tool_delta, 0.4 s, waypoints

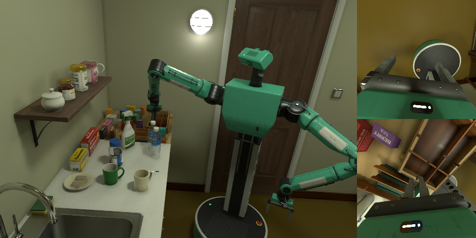R -144 793 1765, 0 100 0, 77 0 64, 14. L 647 1065 1102, 0 100 0, -89 0 45, 110. Base. Camera 1804, 2 41 91, 100 -6 0

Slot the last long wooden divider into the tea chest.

R443413500501499441500 L501500500500500500500 B500500500
